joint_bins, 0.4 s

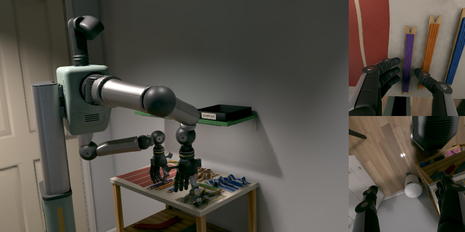R joints 85 78 -109 126 -71 -15 47, 348 -369 148, 0 0 -100, 0 100 0, 126, tips 0 -75 145, 23 74 147, 0 74 147, -23 74 147. L joints -3 3 -20 105 12 -101 116, 422 135 28, -1 0 -100, 31 -95 0, 30, tips 0 25 145, 23 -23 147, 0 -23 147, -23 -23 147. Torso joints 836. Base. Camera -218 -1583 701, 39 90 -18, 91 -41 -6

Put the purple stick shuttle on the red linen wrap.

128 128 128 128 128 128 128 255 128 128 128 128 128 128 128 128 128 128 128 128 128 127 129 123 128 133 127 62 128 128 128 128 128 128 128 128 128 128 128 128 128 128 128 128
